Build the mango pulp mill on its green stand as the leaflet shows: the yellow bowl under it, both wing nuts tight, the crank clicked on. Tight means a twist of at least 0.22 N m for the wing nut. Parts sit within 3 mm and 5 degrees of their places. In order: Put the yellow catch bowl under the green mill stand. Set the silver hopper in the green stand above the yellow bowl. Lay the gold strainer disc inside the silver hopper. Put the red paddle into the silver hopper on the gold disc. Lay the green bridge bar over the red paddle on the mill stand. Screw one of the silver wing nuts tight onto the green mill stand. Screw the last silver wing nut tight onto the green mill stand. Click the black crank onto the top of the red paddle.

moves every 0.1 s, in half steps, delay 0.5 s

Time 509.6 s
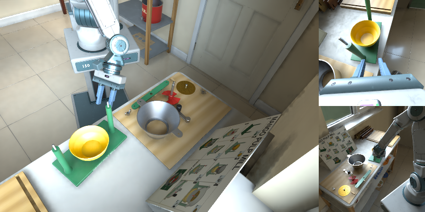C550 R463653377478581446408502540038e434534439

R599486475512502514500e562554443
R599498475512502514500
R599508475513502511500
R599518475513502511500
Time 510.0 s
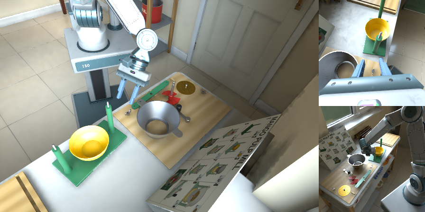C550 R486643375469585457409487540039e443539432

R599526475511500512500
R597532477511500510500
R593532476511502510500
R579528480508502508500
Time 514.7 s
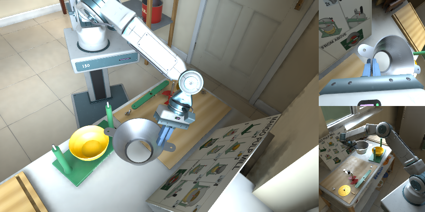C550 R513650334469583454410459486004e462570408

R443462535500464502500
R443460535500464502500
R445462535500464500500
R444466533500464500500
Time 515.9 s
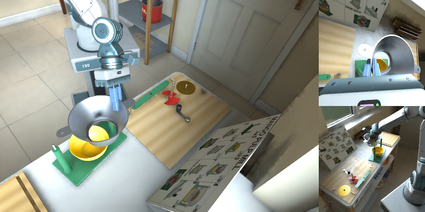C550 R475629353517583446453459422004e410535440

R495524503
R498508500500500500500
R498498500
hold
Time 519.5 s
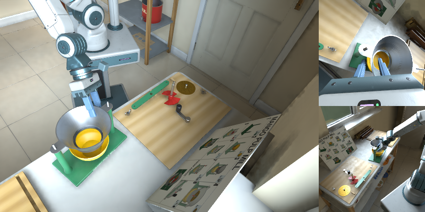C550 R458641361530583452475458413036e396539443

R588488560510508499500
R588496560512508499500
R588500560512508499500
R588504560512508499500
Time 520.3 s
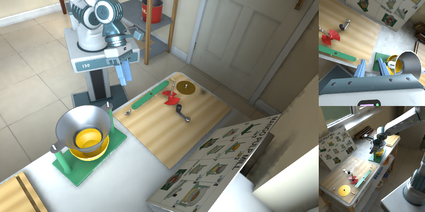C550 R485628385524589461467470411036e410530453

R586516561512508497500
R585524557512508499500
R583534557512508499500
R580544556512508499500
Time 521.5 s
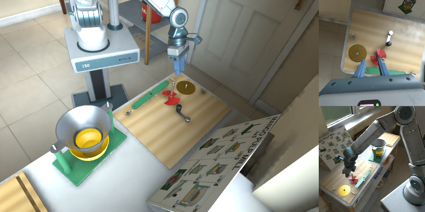C550 R540649424520596480448494415036e457541433

hold
R499498502500500498500
R498498500
hold
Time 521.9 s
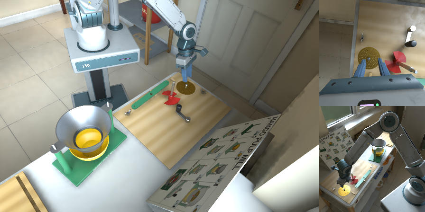C550 R550662431521597485444499417036e468549430

hold
hold
R499518502
R499536504
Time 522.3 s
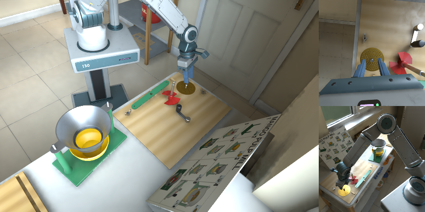C550 R552665432522597486444501417036e472552429

R499540504
R499536502500502500500
R498534500
R500530500500500500500
R500516500
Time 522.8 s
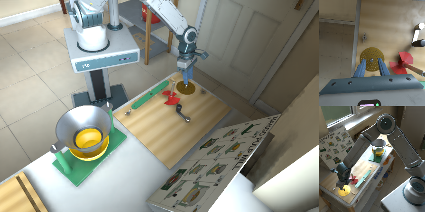C550 R551669432522597486444501417036e474553429

hold
R500500500
hold
R500500500500500500464
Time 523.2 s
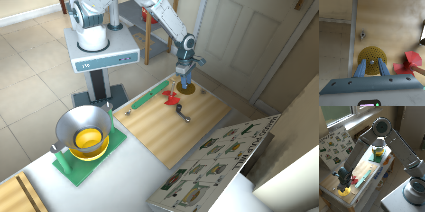C550 R551676433521597486444500417036e478557428

hold
hold
hold
hold
hold
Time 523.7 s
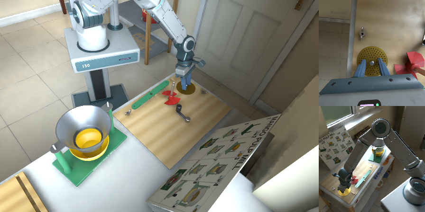C550 R551677433521597486444500417036e478557428

R503472495
R510442489
R517420477500504500500
R525410467500510500500
R519406454500512500500
R503410446500510500500
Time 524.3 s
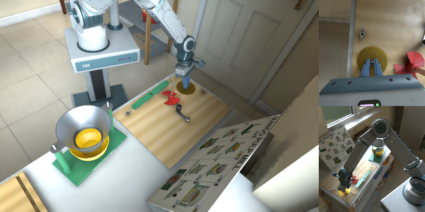C550 R551676433521597486444500417011e477556428

R477426436500510500500
R455440427500512500500
R438454425500512500500
R430462427500510500500
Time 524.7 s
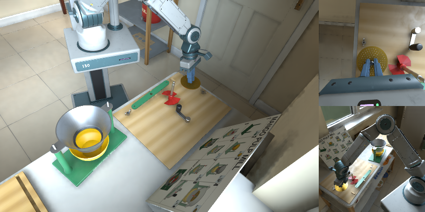C550 R556659427521597485440500420011e470551429

R426470428498510500500
R424472429500510502500
R422472429500508502500
R422474427500508500500
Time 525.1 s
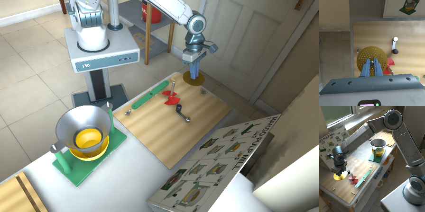C550 R551645415519597484434501425011e461547428

R422474429500510500500
R424474429500510500500
R424472429498510500500
R422472429498510500500
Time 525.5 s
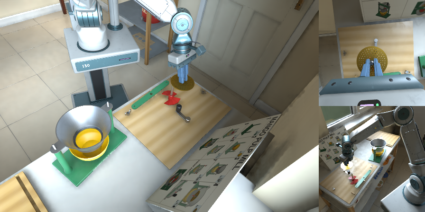C550 R535637399518597482429501430011e447543428

R422472429500510500500e451506494
R424474429500510500500
R423474427500508500500
R424474429500508502500
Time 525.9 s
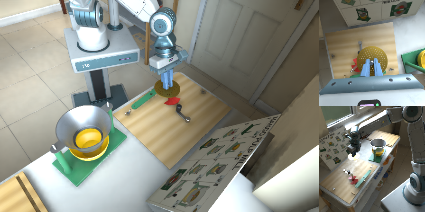C550 R516631381517597481424501436011e432540428

R422474429500510502500
R422476429500510500500
R419482432498510500500
R416492437498512500500
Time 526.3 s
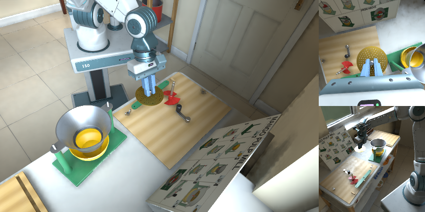C550 R502626367516597480419501441011e424541428

R412514448500512500500
R412536463500512500500
R422560485500512500500
R435576504498510500500
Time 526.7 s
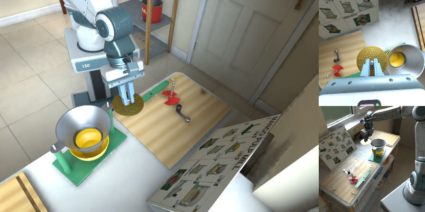C550 R483620350514597479415501447011e415544425

R450578513498510500500
R460570514500508500500
R474558511
R485544508
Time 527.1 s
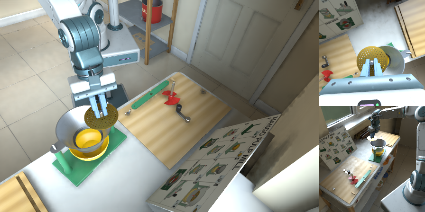C550 R464625340512597478411500455011e407548423

R493526504
hold
hold
hold
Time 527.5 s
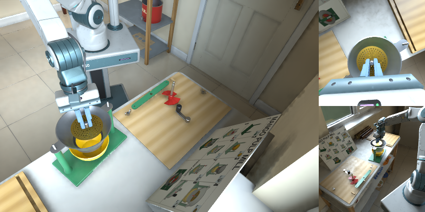C550 R454641342510597477408500461011e403549423

hold
hold
hold
R501512498
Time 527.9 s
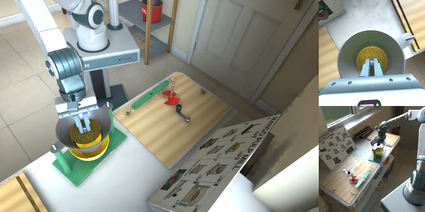C550 R452646343510597477408500460011e403550422

R503524497
R503526497
R502522500
R500520500500502498500
R500522500
R500522500500500500500
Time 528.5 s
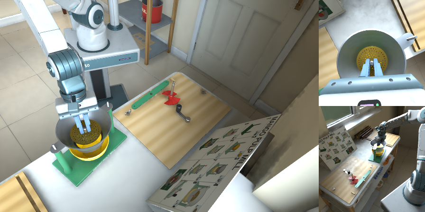C550 R453649342510597477408500460011e403551421

R500518502
R500510502
hold
hold
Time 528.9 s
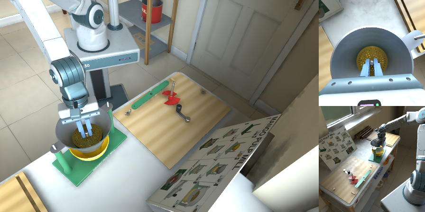C550 R453653342511597477408501461011e403553420

hold
R500500500500500500525
hold
hold
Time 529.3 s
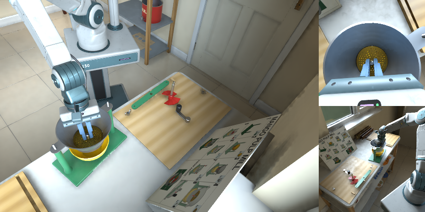C550 R453656342510597477408501461011e404554418

hold
hold
hold
R500472500
R502444500
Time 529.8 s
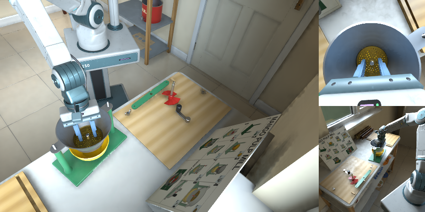C550 R453656342510597477408501461036e404554418

R512420505
R525414510498498500505
R551426520495496497500
R572446533493496496500
R583464543493496496500
R586476552493496496500
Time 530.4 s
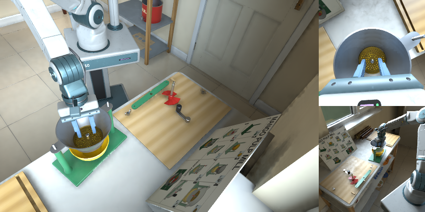C550 R453648342510597477408500461036e403552420

R583484557491494496500
R582488562490494494500
R581490566490494494500
R579492567490494494504
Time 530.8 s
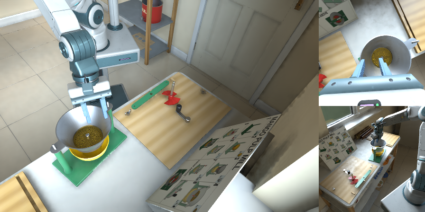C550 R468633349513595472409501458041e410543429

R577494567490494494500
R577496567493494496500
R575500568493494496500
R575504568490494494503
